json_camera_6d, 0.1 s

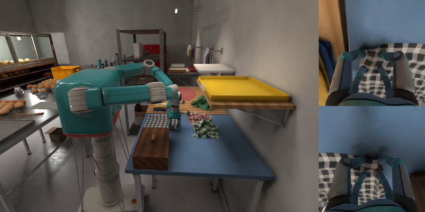R 101 142 1098, 1 93 37, -78 24 -58, 42, tips 0 -28 123, 28 0 123, 0 28 123, -28 0 123. L 101 72 1291, 2 93 37, 73 25 -64, 42, tips 0 28 123, 27 0 122, 0 -28 123, -28 0 123. Base. Camera 567, -2 -93 -38
{"right": {"position": [0.101, 0.142, 1.098], "rotation": [0.627, 0.282, -0.726, -0.779, 0.241, -0.579], "gripper": 0.042, "thumb": [0.000, -0.028, 0.123], "index": [0.028, 0.000, 0.123], "middle": [0.000, 0.028, 0.123], "ring": [-0.028, 0.000, 0.123]}, "left": {"position": [0.101, 0.072, 1.291], "rotation": [0.686, -0.283, 0.670, 0.727, 0.246, -0.641], "gripper": 0.042, "thumb": [0.000, 0.028, 0.123], "index": [0.027, 0.000, 0.122], "middle": [0.000, -0.028, 0.123], "ring": [-0.028, 0.000, 0.123]}, "base": [0.000, 0.000, 0.000]}

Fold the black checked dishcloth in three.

{"right": {"position": [0.102, 0.143, 1.099], "rotation": [0.627, 0.283, -0.726, -0.779, 0.240, -0.580], "gripper": 0.042, "thumb": [0.000, -0.029, 0.123], "index": [0.027, 0.000, 0.123], "middle": [0.000, 0.027, 0.123], "ring": [-0.028, 0.000, 0.123]}, "left": {"position": [0.100, 0.076, 1.293], "rotation": [0.687, -0.279, 0.671, 0.727, 0.248, -0.640], "gripper": 0.037, "thumb": [0.000, 0.025, 0.123], "index": [0.025, 0.000, 0.123], "middle": [0.000, -0.025, 0.123], "ring": [-0.025, 0.000, 0.123]}, "base": [0.000, 0.000, 0.000]}
